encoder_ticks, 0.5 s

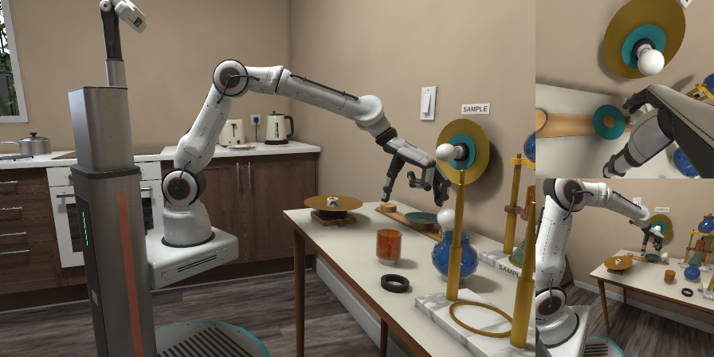R joints 45 22 89 -25 39 15, 546 -506 107, 2 1 -100, 49 -87 0, 128, tips 21 -9 177, 34 141 178, 9 141 178, -14 57 94, -31 56 85. Torso joints 332. Base. Camera -427 -929 366, 66 73 -19, 74 -68 -3
2565,2294,3061,1768,2494,2218,128,21,-9,177,34,141,178,9,141,178,-14,57,94,-31,56,85,332,0,0,2048

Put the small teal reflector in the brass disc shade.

2563,2303,3056,1766,2481,2201,128,21,-9,177,34,140,178,9,141,178,-14,57,93,-30,56,85,332,0,0,2048
